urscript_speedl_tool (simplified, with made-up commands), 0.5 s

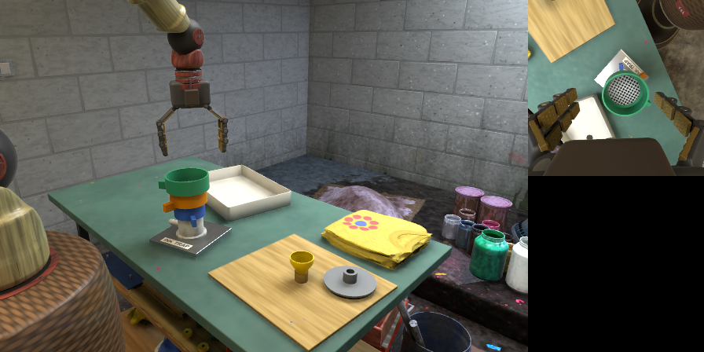R -180 286 969, 0 100 1, -96 0 -27, 130. Camera 539, 0 34 94, 100 1 0

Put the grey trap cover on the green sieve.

speedl(in_tool([0.163, -0.157, 0.059, 0.00, 0.00, 0.01]), a=5)
rq_move(82)
